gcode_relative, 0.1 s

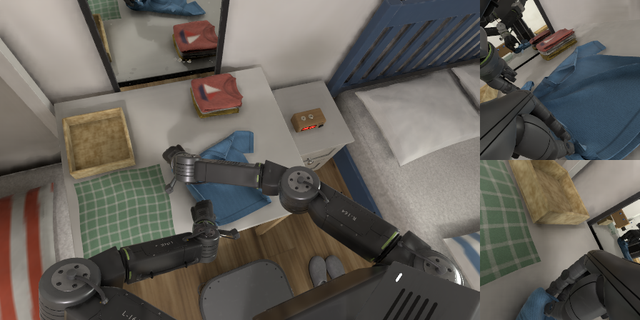R 597 161 840, 4 -19 -98, 92 39 -4, 2, tips 13 27 105, 22 40 105, 4 42 106, -9 36 47, -18 35 43. L 405 108 844, 2 -21 -98, -99 10 -4, 0, tips 12 -29 105, 14 -41 105, 5 -38 53, -8 -36 47, -18 -35 43. Base. Camera 230 221 1748, 32 -27 -91, -36 -92 15

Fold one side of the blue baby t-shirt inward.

T1 G91 G1 X0.0 Y0.0 Z0.0 A0.0 B0.0 C0.0 S0.0
T1 M100 (thumb) -1.2 -13.1 4.4
T1 M100 (index) 2.7 10.8 3.1
T1 M100 (middle) 0.5 11.9 3.5
T1 M100 (ring) 0.5 0.0 2.6
T1 M100 (little) -0.3 -0.5 2.0
